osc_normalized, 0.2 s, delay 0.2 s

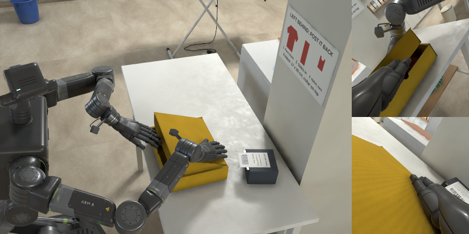R 668 -83 43, -2 21 -98, 91 41 7, 29, tips 56 104 74, 27 143 96, 4 153 102, -17 144 98, -40 123 85. L 420 6 93, 14 -6 -99, -89 43 -15, 29, tips 56 -104 75, 27 -143 97, 4 -154 102, -17 -144 98, -40 -123 86. Base. Camera 311 -1066 1187, 19 73 -66, 97 -25 0

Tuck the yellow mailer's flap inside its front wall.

[0.006, 0.002, -0.016, 0.011, -0.038, -0.005, 0.41, 0.000, 0.000, 0.000, 0.000, 0.000, 0.000, 0.000, 0.000, 0.000, 0.000, 0.000, 0.000, 0.000, 0.000, 0.000, -0.008, 0.002, -0.035, 0.000, 0.000, 0.000, 0.39, 0.000, 0.000, 0.000, 0.000, 0.000, 0.000, 0.000, 0.000, 0.000, -0.002, -0.004, -0.006, 0.000, 0.000, 0.000, 0.000, 0.000, 0.000]
